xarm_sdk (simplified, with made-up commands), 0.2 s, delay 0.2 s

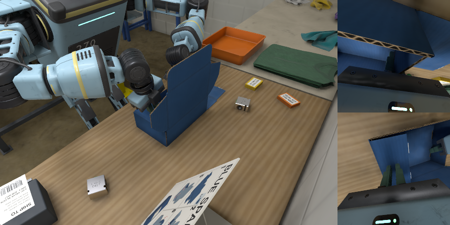R 539 -102 105, 1 26 -96, 2 96 26, 11. L 564 107 18, 42 0 -91, 0 100 0, 2. Base. Camera 937 -479 595, -49 55 -68, 77 64 -4
right.set_servo_cartesian([538.8, -101.7, 105.1, 164.7, 0.2, 179.0])
right.set_gripper_position(88)
left.set_servo_cartesian([564.3, 107.3, 18.1, 180.0, 24.8, -179.7])
left.set_gripper_position(19)
base.move(0.0, 0.0, 0.0)

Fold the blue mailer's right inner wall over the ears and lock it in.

right.set_servo_cartesian([539.8, -115.2, 100.9, 181.2, -0.1, 178.9])
right.set_gripper_position(266)
left.set_servo_cartesian([563.3, 108.5, 7.1, 179.6, 24.8, -180.0])
left.set_gripper_position(3)
base.move(0.0, -0.1, 0.0)
